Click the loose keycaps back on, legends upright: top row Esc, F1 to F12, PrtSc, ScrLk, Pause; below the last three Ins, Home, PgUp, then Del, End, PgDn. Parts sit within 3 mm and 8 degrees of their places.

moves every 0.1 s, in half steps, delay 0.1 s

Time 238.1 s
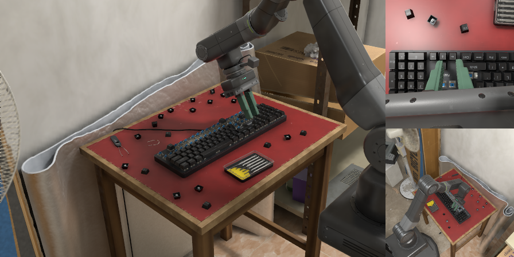C530 R539665545536588469436500423027e558550505

R540528418498480499500
R527528446498488499500
R513518473500494500500
hold
hold
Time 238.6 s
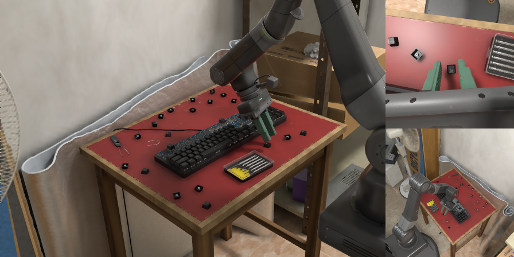C530 R547671530540588474446500416027e558547499

hold
R503500499
hold
R501500498500508500500
R498500499500520500500
R498500499500538500500
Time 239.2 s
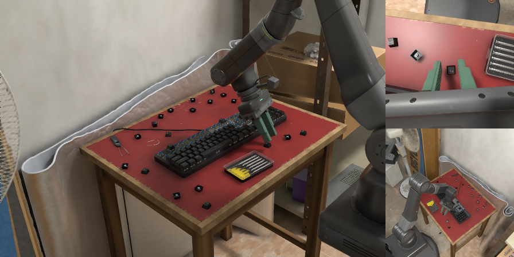C530 R547671530539588472443500418027e559547500

R497500498500554500500
R497502498500564500500
R496502499500568500500
R496502499499568502500
R497502498499568502500
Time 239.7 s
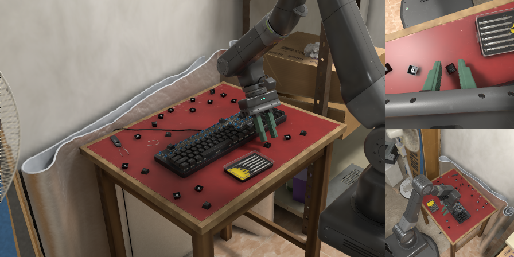C530 R545672529523588458412500453027e562547505

R497502498500568500500
R496502499500566500500
R497502498500566500500
R497502498500568500500
R497502498500564500500
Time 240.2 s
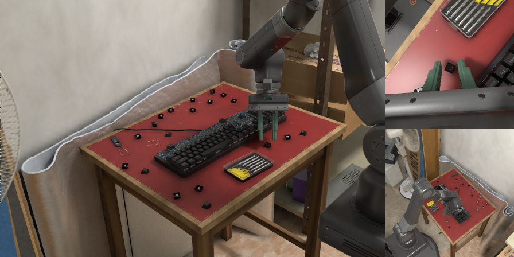C530 R544673529490588453402500520027e572544507

R497506498500556500500
R498512499500542500500
R499514497500522500500
R501510498500508500500
R500506500
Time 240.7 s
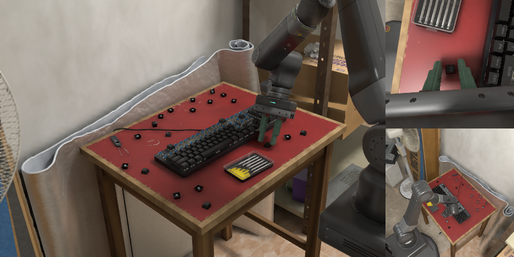C530 R543675529474588460416500555027e575543507

hold
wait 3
R501498498
R499498497
hold
hold
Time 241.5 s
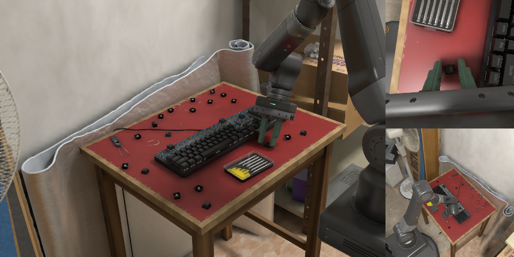C530 R543676529474588460417500556027e575544508

hold
R501498498500500500486
hold
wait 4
R501496498
R501490498
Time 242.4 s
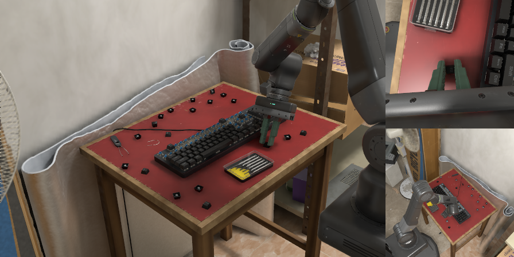C530 R543676529474588460417501556015e575543507

R491476499502502501500
R471460497
R440450493500506500500
R405444492500510500500
R380450492499512502500
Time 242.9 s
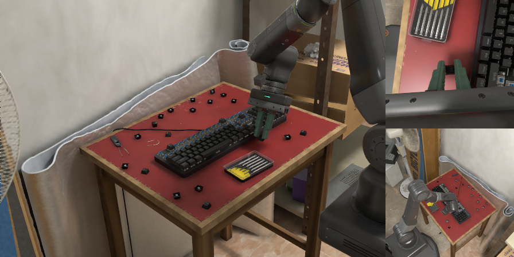C530 R534667528472588461419500558015e575540499

R371460491499512502500
R366474492499512502500
R364484491500514500500
R364500491500514500500
R367516491499514502500
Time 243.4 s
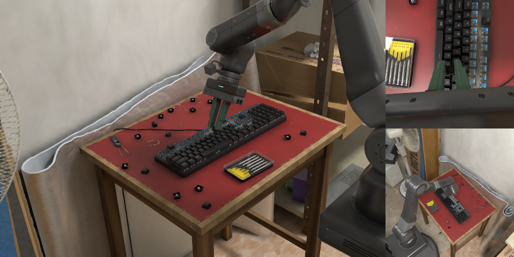C530 R499659526468588465426501567015e562544496

R389528494499512502500
R425536498501508503500
R461530498501504503500
R486516500
hold
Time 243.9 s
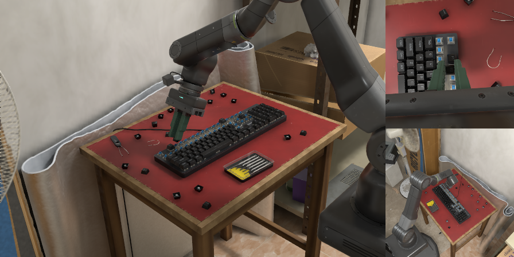C530 R477666525465588467431500573015e549552498

hold
hold
hold
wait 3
R502502501
R502506501500502500500
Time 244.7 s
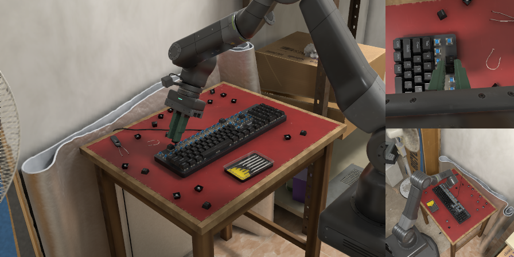C530 R477667525465588467431500573015e549552498

R502510501
R503510499
R503508499
R503506499
hold
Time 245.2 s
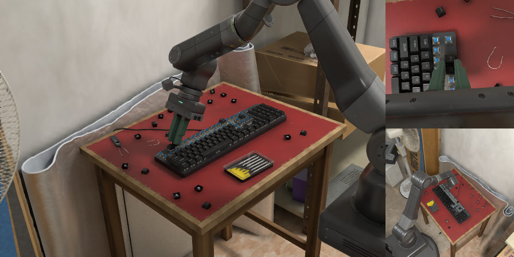C530 R477669525465587467432500573015e549553499

hold
hold
R502498501501500498504
hold
R503498499500500500500
hold
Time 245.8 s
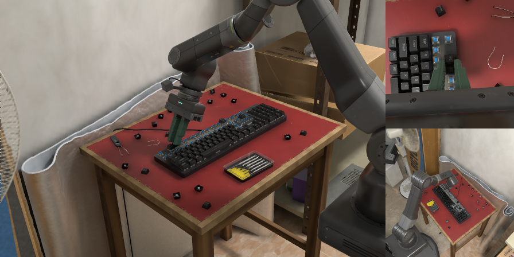C530 R477669525465588467432500573015e548553499

hold
hold
R500496500
R500492500
R501488498
R501488498
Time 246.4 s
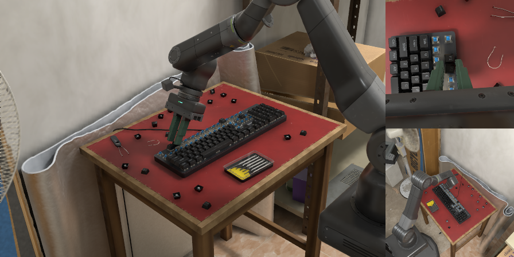C530 R477668525465588467432500573019e549553499

R501490498
hold
hold
hold
R502500501500508500500
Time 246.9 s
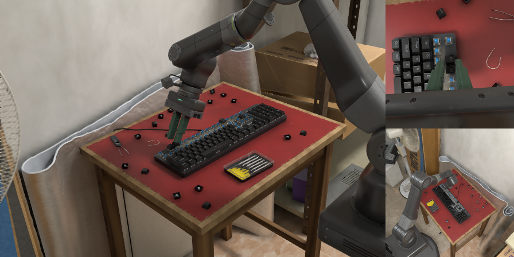C530 R477667525465588467432500573019e549552498

R500500500500518500500
R500504500500522500500
R500508500500522500500
R502508501500516500500
R502506501
